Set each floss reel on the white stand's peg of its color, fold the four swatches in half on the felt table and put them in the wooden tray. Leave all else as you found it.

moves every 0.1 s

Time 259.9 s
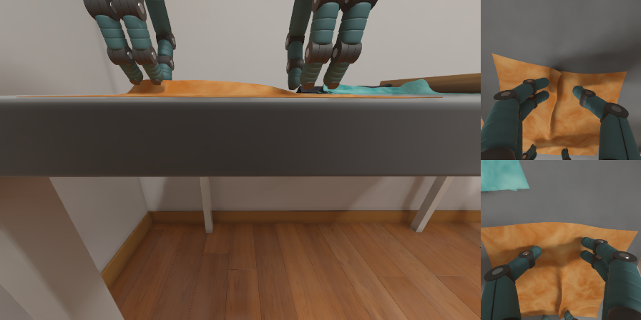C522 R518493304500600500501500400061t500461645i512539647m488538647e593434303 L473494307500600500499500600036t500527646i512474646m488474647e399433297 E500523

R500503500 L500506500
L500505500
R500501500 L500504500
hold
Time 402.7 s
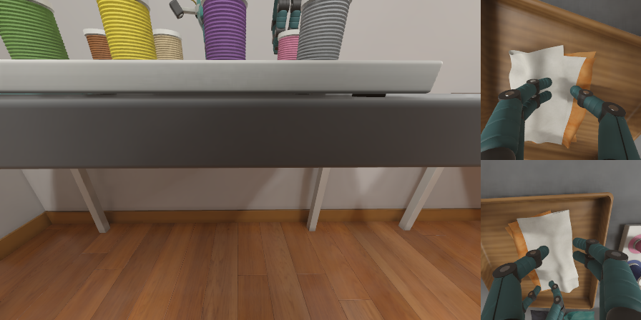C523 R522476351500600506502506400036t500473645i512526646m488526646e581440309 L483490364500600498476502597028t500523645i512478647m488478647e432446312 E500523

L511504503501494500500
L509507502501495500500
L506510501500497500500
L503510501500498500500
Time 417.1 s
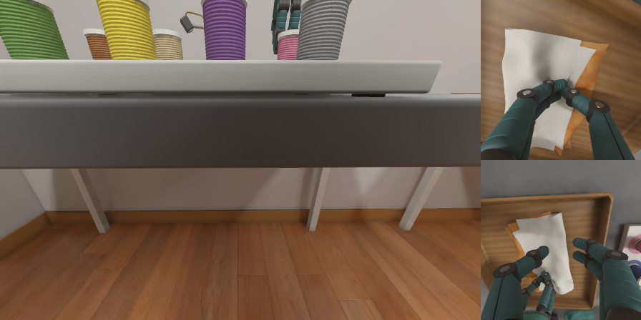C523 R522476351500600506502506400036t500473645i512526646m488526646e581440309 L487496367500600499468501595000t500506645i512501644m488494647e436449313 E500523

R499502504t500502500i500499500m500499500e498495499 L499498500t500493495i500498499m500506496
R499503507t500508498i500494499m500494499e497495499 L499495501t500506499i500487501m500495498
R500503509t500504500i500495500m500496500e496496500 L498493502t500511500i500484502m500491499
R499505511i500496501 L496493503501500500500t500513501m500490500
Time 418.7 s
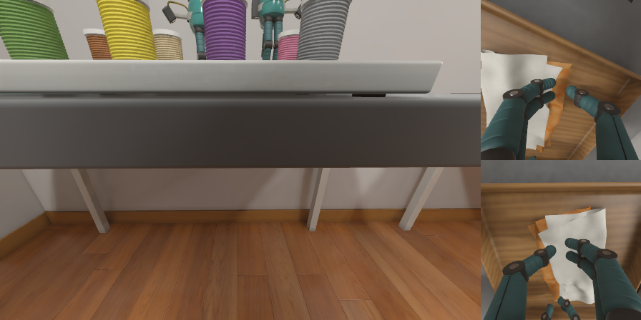C523 R519485372500600501506501400014t500484646i512514647m488515647e563443313 L475491374496599511465489593016t500517645i512484646m488484646e430445312 E500523

R499512506500499500500 L492505505
R500514503499499500500 L494506504502500501500
R500515501 L496508503
R500513500 L498509501
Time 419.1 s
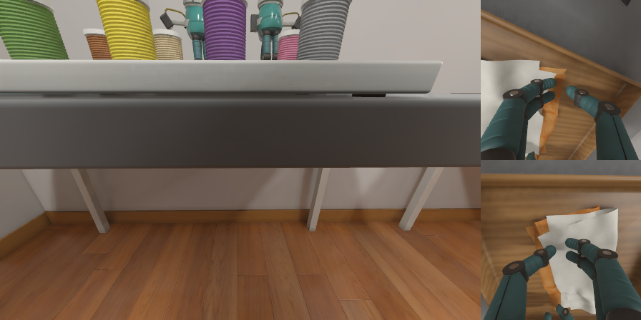C523 R519491373500600500507500400014t500484646i512515647m488515647e562446314 L473494375495599513465486593016t500517645i512484646m488484646e428447312 E500523

R501510500 L499507500
R500507500 L500505500
R500505500 L500503500
L500502500
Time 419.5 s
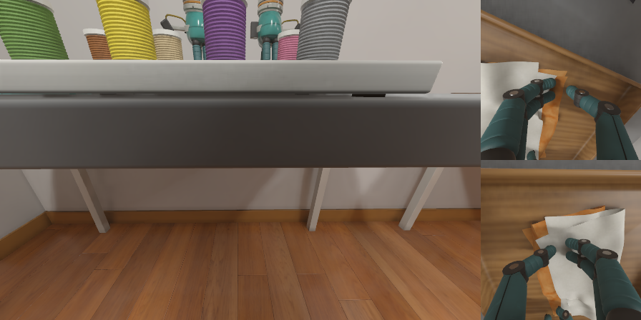C523 R519494373500600500507500400014t500484646i512515647m488515647e563448314 L473496375495599513465486593016t500517645i512484646m488484646e427448312 E500523

hold
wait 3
R500501500 L500501500
hold
R500502500 L500502500
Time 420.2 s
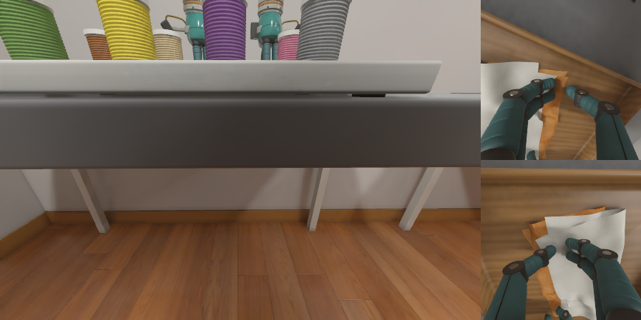C523 R519494373500600500507500400014t500484646i512515647m488515647e563448314 L473496375495599513465486593016t500517645i512485646m488484646e427448312 E500523

R500502500 L500502501
R500502500 L500502501
hold
R500502500
Li500499501
hold
hold
Lm500500501
Ri500501500 Li500499501
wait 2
R501502500
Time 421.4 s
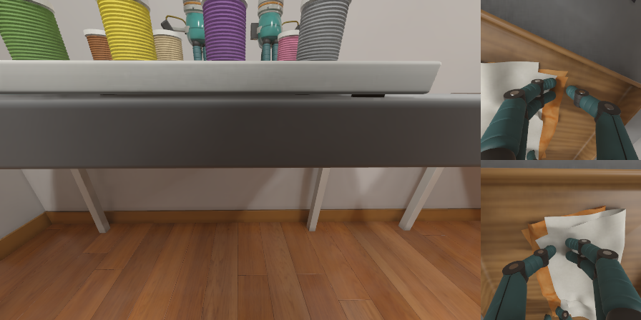C523 R519494373500600500507500400014t500484646i512515646m488515646e563448314 L473496375495599513465486593015t500517645i512485647m488485647e427448312 E500523

R503502499500501500500i500501501
R504502499500502500500
R505502499500503500500
R505502499m500501501 Li500498501
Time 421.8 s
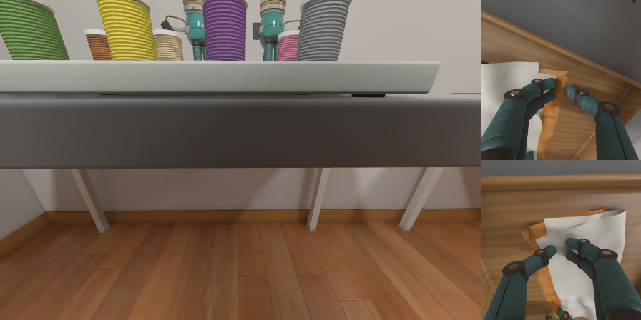C523 R520494372500600500504500400014t500484646i512515647m488515646e565448314 L473496375495599513465486593015t500517645i512485647m488485647e427448312 E500523

R505502499500502500500
R505502500499503500500m500502500 L500502500m500499500
R505502500499503500500
R505502499500502500500
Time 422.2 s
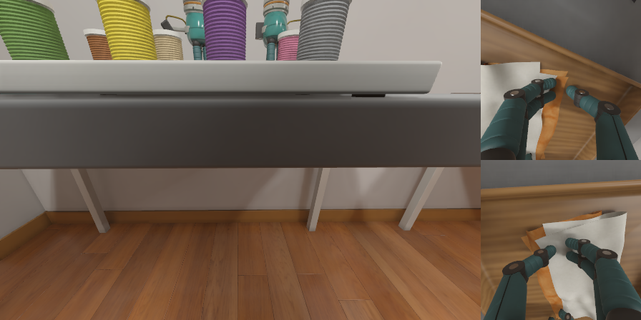C523 R522494372499600500501500400014t500484646i512515647m488516646e567448314 L473496375495599513465486593015t500517645i512485647m488485647e427448312 E500523

R506502499500502500500
R506502499500503500500
R505502499
R505502499500502499500m500500501 Li500497501
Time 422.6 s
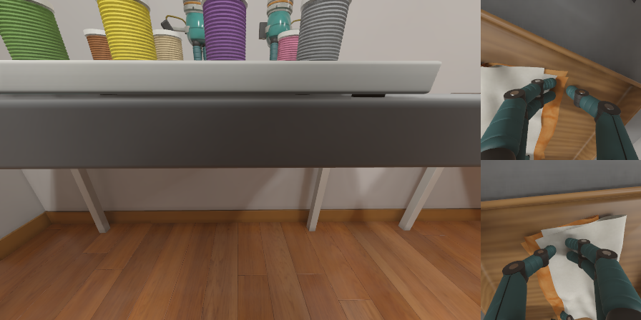C523 R524494371499600500497500400014t500484646i512515647m488516646e570448314 L473496375495599513465486593015t500517645i512485647m488485647e427448312 E500523

R505502500500503499500
R504502500i500502500
hold
Rm500499500 Lm500499500
Rm500500501
Rm500500501
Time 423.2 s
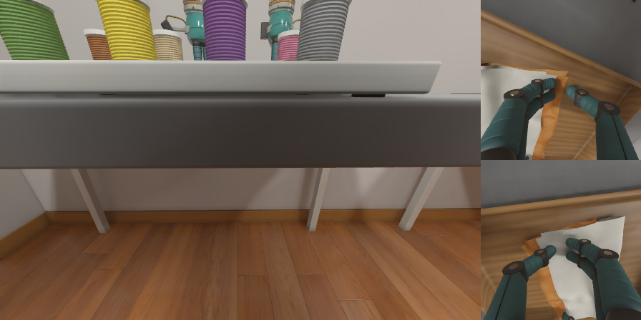C523 R525494371500600500495500400014t500484646i512515647m488515647e571448314 L473496375495599513465486593015t500517645i512485647m488484647e427448312 E500523

Rm500501500
Ri500500501 Li500497501
Ri500499500m500501500
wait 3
R501500501 L500499500m500501500
R501497501 L500495500i500496501m500501500
R501493500 L500491500
R500490499 L500488499i500501499
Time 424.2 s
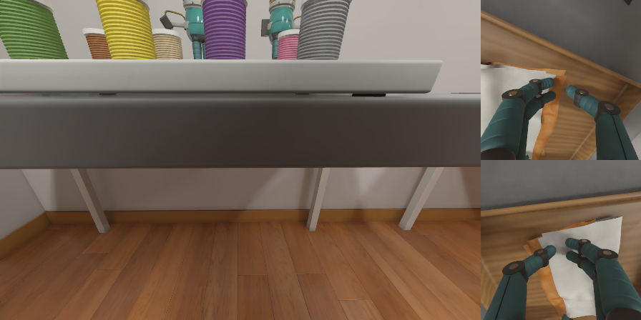C522 R525491371500600500494500400014t500484646i512515647m488515647e569447313 L472492376495599513466486593017t500517645i512482647m488485646e426446313 E500523

R500493500 L500491499
L500497500i500503499m500499500
hold
Li500501500
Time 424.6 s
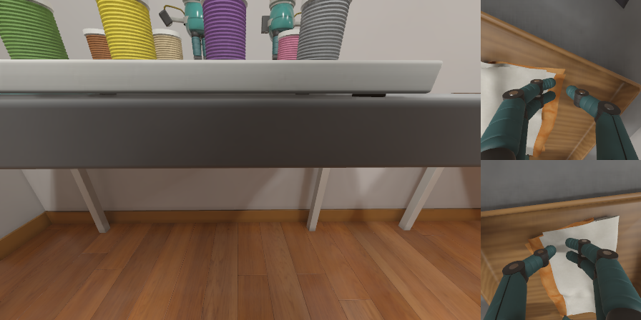C523 R525491371500600500495500400014t500484646i512515647m488515647e570447313 L473492375495599513465486593016t500517645i512484646m488484647e428446312 E500523

R500498499t500496500i500504500m500504500 L501499499t500505500i500495500m500495500
R499492498t500490500i500510500m500510500 L502492497499503500500t500509500i500491500m500491500
R498485496500499500500 L504484494498507499500
R497483493501498500500 L506483489498509499500
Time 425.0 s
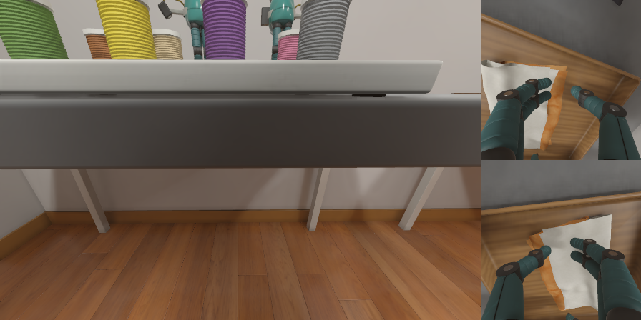C523 R525487370500600501496501400031t500475646i512523647m488524647e570445313 L474487373497599511471488595031t500525645i512477646m488477647e428445311 E500523

R497484491 L507485485497510500500
R497486489501499500500 L508488483497511500500i500499500
R497488487501498500500 L508490483497511499500
R498490486 L507492484497510499500
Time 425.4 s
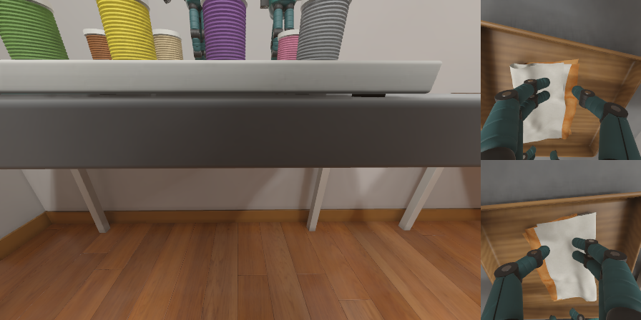C523 R523481365500600502499502400034t500474646i512525647m488525647e573442312 L477482366499600507487492599033t500526645i512475646m488475647e427442310 E500523

R498491488500499500500 L507492485497509499500
R498493490500499500500 L507493488497508500500
R498495492500499501500 L505495490498506500500
R498496494500499501500 L503497493499504500500
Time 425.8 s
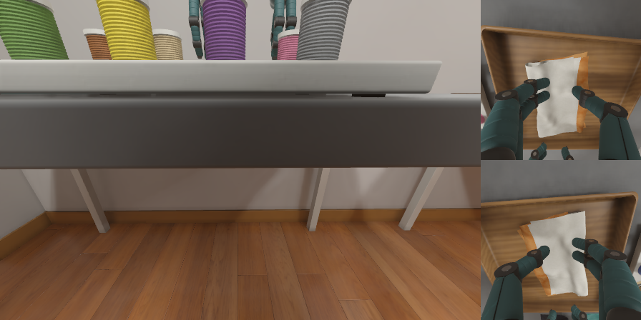C523 R523478361500600503500503400034t500474646i512525647m488525647e575440311 L480480361500600505497495600033t500526645i512475646m488475647e427441310 E500523

R499498497 L502498496499503500500
R499499498
hold
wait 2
B500501500
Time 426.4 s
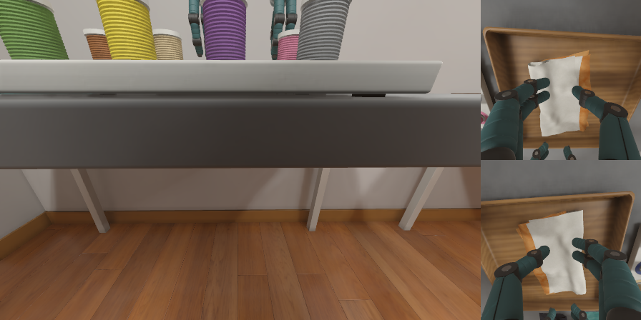C523 R522478360499600503500503400034t500474646i512525647m488525647e576440310 L481479360500600504499496600033t500526645i512475646m488475647e427441310 E500523

B500503500
B500506500
B500510500
B500514500
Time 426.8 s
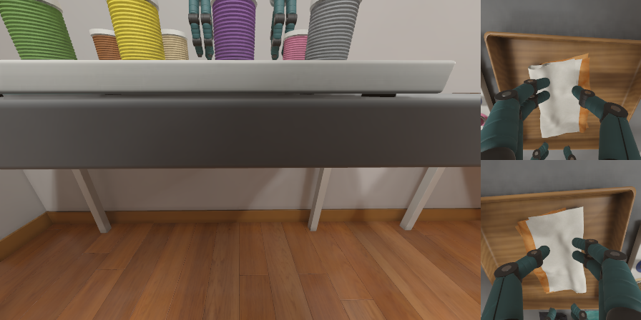C523 R522478360499600503500503400034t500474646i512525647m488525647e575440310 L481479360500600504499496600033t500526645i512475646m488475647e426441310 E500523

B500517501
B500520501
B501523501
B501525500
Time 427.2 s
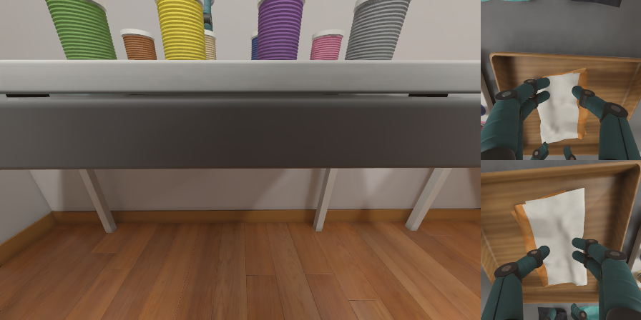C524 R520478358499600503499503400034t500474646i512525647m488525647e573440308 L478480359500600504500496600033t500526645i512475646m488475647e424441309 E500523

R500500501 B500528500
L500500499 B500530501
B500532501
B501534501
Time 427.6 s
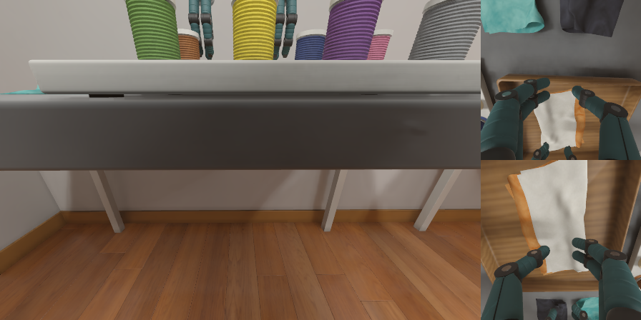C523 R521476360499600503499503400034t500474646i512525647m488525647e573438310 L479478360500600504500496600033t500526645i512475646m488475647e425439311 E500523

B501536501
B501537501
B500538501
L500500500 B500539501
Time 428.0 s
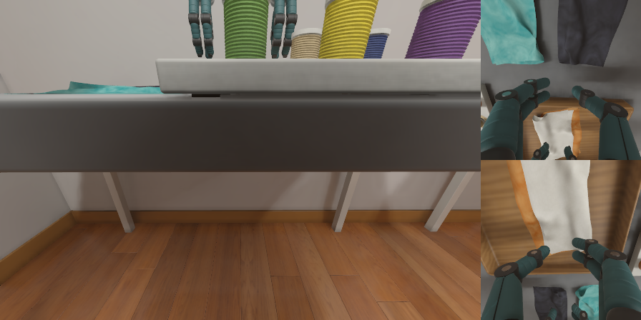C524 R520479359499600503500503400034t500474646i512525647m488525647e573441310 L478481359500600504499496600033t500526645i512475646m488475647e425442309 E500523

B500539501
B501539501
B501539501
B501538501
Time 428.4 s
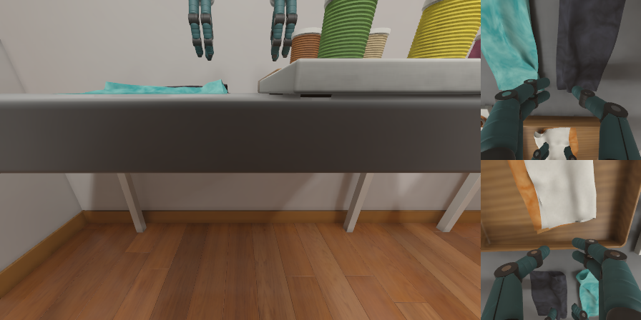C523 R522478361499600503499503400034t500474646i512525647m488525647e575440310 L480480361500600504500496600033t500526645i512475646m488475647e426441312 E500523

B500537501
B500536500
B501534500
B501532501
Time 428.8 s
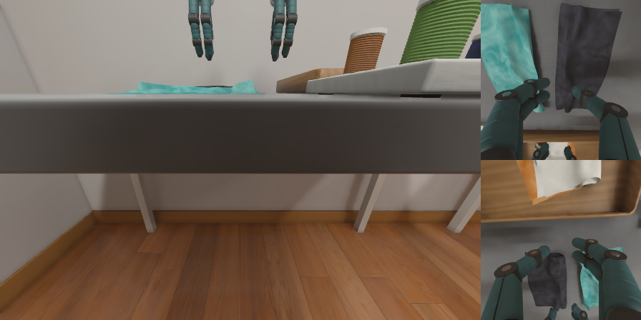C523 R517479364500600503500503400034t500474646i512525647m488525647e571441314 L475481364500600504500496600033t500526645i512475646m488475647e422442314 E500523

B500531501
B500529501
B500526501
B501523501
